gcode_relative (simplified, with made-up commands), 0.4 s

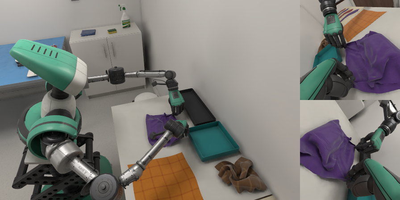R 654 -201 46, 34 -5 -94, 20 98 3, 0, tips 15 48 121, 22 59 126, 4 52 124, -13 50 122, -27 53 109. L 679 -21 42, 0 0 -100, -1 100 0, 0, tips 15 -48 120, 22 -57 125, 4 -52 123, -13 -51 122, -28 -53 110. Base. Camera 391 -791 802, 15 77 -63, 97 -24 -5

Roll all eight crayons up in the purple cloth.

T1 G91 G1 X-13.5 Y3.7 Z21.4 A0.9 B6.8 C0.1 S0.0
T2 G91 G1 X-13.1 Y3.7 Z23.1 A0.0 B1.3 C-1.0 S0.0
